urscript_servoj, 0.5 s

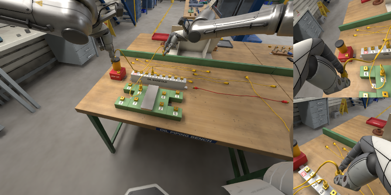R joints 103 68 -105 98 93 -26 68, 770 -218 243, 2 52 -85, 100 -4 0, 2, tips 16 37 135, 18 62 136, 7 49 68, -11 47 60. L joints 118 58 -95 124 78 -68 104, 610 57 310, 0 -15 -99, -99 -11 2, 2, tips 16 -38 134, 17 -62 137, 7 -49 68, -11 -47 60. Torso joints 690. Base. Head -9 46. Camera 136 -13 540, 69 -10 -72, -15 -99 0
servoj([1.7949, 1.1936, -1.8325, 1.7056, 1.6180, -0.4606, 1.1788]) # right
rq_move(251) # right
set_thumb([0.016, 0.037, 0.135]) # right
set_index([0.018, 0.062, 0.136]) # right
set_middle([0.007, 0.049, 0.068]) # right
set_ring([-0.011, 0.047, 0.060]) # right
servoj([2.0528, 1.0178, -1.6644, 2.1559, 1.3601, -1.1842, 1.8161]) # left
rq_move(251) # left
set_thumb([0.016, -0.038, 0.134]) # left
set_index([0.017, -0.062, 0.137]) # left
set_middle([0.007, -0.049, 0.068]) # left
set_ring([-0.011, -0.047, 0.060]) # left
set_torso([0.690])
set_base([0.000, 0.000, 0.0000])
set_head([-0.1515, 0.8006])

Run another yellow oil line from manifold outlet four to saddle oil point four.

servoj([1.7925, 1.1950, -1.8555, 1.7234, 1.5416, -0.4443, 1.2683]) # right
rq_move(255) # right
set_thumb([0.018, 0.057, 0.129]) # right
set_index([0.020, 0.044, 0.129]) # right
servoj([2.0414, 1.0312, -1.6584, 2.1629, 1.3474, -1.1661, 1.8276]) # left
rq_move(255) # left
set_thumb([0.025, -0.057, 0.128]) # left
set_index([0.021, -0.041, 0.129]) # left
set_ring([-0.011, -0.046, 0.060]) # left
set_base([0.000, 0.000, -0.0001])
